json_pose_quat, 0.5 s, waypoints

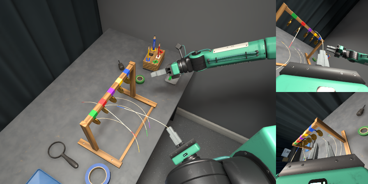R 645 180 257, 14 91 -40, 68 -38 -62, 26. L 361 177 240, 91 37 19, 23 -82 52, 0. Camera 54 366 964, 58 -11 -81, -17 -98 1
{"right": {"position": [0.645, 0.180, 0.257], "rotation": [0.484, -0.790, -0.276, -0.257], "gripper": 0.026}, "left": {"position": [0.361, 0.177, 0.240], "rotation": [0.067, 0.567, 0.292, 0.767], "gripper": 0.000}}

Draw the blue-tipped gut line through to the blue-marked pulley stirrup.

{"right": {"position": [0.692, 0.143, 0.257], "rotation": [0.484, -0.790, -0.277, -0.257]}, "left": {"position": [0.444, 0.119, 0.232], "rotation": [0.048, 0.562, 0.313, 0.764]}}
